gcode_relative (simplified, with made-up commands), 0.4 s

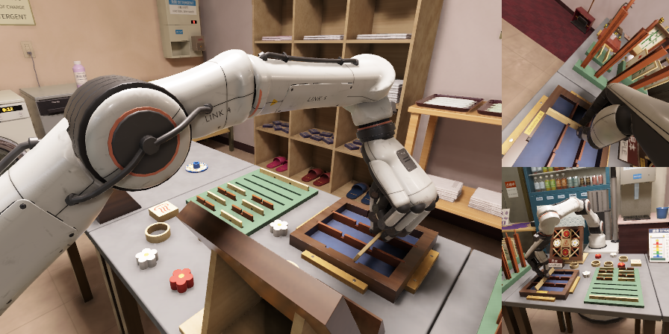R 768 -159 55, -1 22 -98, -9 -97 -22, 0, tips 22 55 176, 24 77 179, 9 65 89, -15 61 80, -31 60 72. Base. Camera 237 -324 416, 64 65 -40, 71 -71 -2

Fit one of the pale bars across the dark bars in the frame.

G91 G1 X0.3 Y-1.2 Z-3.5 A-4.4 B0.2 C0.0 S0.0
